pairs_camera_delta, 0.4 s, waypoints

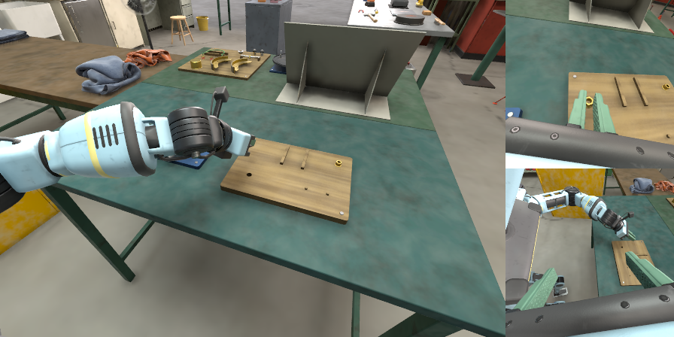R 209 -46 87, -76 21 62, 25 -78 57, 110. L -13 -72 586, 46 -4 89, 83 37 -41, 12. Camera 423, 0 -74 -68

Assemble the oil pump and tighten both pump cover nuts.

R: position x=+0 y=+0 z=+0 | L: position x=-80 y=-33 z=-14 rotation rx=+0.0 ry=-6.6 rz=-5.6 grip=-12
